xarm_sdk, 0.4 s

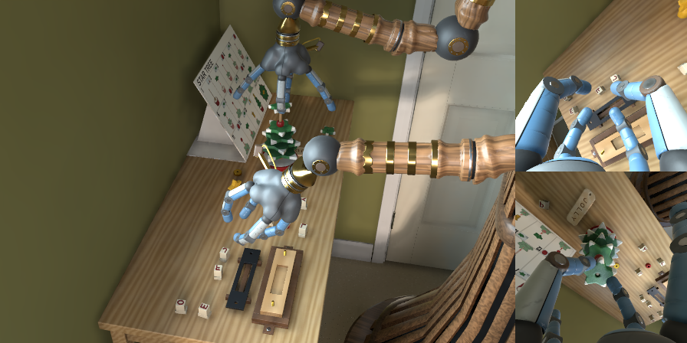R 577 -79 244, 2 1 -100, -23 97 0, 33, tips 0 -26 179, 131 0 169, 0 27 179, -132 0 168. L 508 319 151, 60 11 -79, 27 -96 7, 51, tips 0 35 179, 35 0 179, 0 -35 179, -35 0 179. Base. Camera 68 1177 1034, 34 -72 -60, -91 -42 0
right.set_servo_cartesian([576.7, -79.5, 244.5, 180.0, 1.2, -167.0])
right.set_gripper_position(144)
right.move_thumb(0.0, -26.1, 179.1)
right.move_index(131.1, 0.0, 168.9)
right.move_middle(0.0, 26.5, 178.7)
right.move_ring(-132.1, 0.3, 168.4)
left.set_servo_cartesian([508.2, 319.3, 151.3, 175.0, -37.1, 18.8])
left.set_gripper_position(221)
left.move_thumb(0.0, 34.8, 178.7)
left.move_index(35.2, 0.0, 178.9)
left.move_middle(-0.4, -35.5, 178.9)
left.move_ring(-34.8, -0.4, 179.0)
base.move(0.0, 0.0, 0.0)

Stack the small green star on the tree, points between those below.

right.set_servo_cartesian([576.9, -78.6, 236.7, 180.0, 1.3, -167.0])
right.set_gripper_position(79)
right.move_thumb(0.0, -22.8, 177.7)
right.move_index(131.0, 0.0, 169.0)
right.move_middle(-1.0, 23.6, 177.7)
right.move_ring(-131.8, 0.3, 168.7)
left.set_servo_cartesian([508.4, 319.5, 151.2, 175.0, -37.1, 18.8])
left.move_index(35.1, 0.0, 179.0)
left.move_middle(-0.4, -35.4, 179.0)
left.move_ring(-34.7, -0.4, 179.1)
base.move(0.1, 0.0, 0.0)
